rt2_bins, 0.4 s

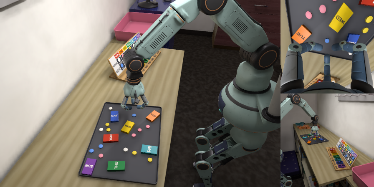R 487 229 71, 1 1 -100, 99 -13 1, 27, tips 0 -21 132, 19 11 132, -19 10 132. Base. Camera 305 907 741, 17 -75 -64, -98 -22 0

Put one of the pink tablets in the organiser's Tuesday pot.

0 113 192 115 127 128 91 207 128 128 128 128 128 128 128 128 128 128 128 128
